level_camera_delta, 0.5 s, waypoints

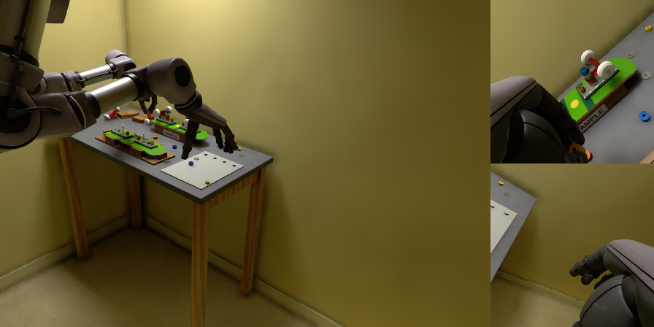R -74 343 789, 0 100 0, 77 0 64, 96, tips 15 -12 123, 26 105 124, 5 106 125, -16 106 122, -40 102 103. L -362 416 1317, 0 100 1, -67 0 -74, 6, tips 15 -37 124, 21 -57 125, 5 -57 125, -12 -43 56, -28 -40 51. Base. Camera 1348, 4 43 90, 100 -8 0

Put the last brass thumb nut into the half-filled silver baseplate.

R502499500500500500500 L502499500500500500494t500489497i499507498m500505498r500501501l500500500 B472521500
